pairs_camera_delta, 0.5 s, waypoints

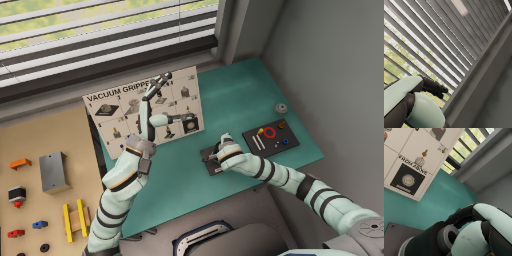R 117 78 899, -4 43 90, 18 -88 43, 59, tips 13 1 105, 19 73 106, 3 72 105. L -28 -67 494, 87 -48 14, 49 87 -6, 81, tips 13 10 103, 18 -89 104, 3 -89 105. Base. Camera 953, 4 -44 -90

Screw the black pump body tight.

R: position x=+0 y=+1 z=+0 rotation rx=+1.5 ry=-25.5 rz=-52.0 grip=+2 thumb thumb_x=+0 thumb_y=+2 thumb_z=+0 index index_x=+0 index_y=+2 index_z=+0 middle middle_x=+0 middle_y=+4 middle_z=+0 | L: position x=+1 y=+0 z=+0 | base forward=+0 left=+0 turn_left=+0.0
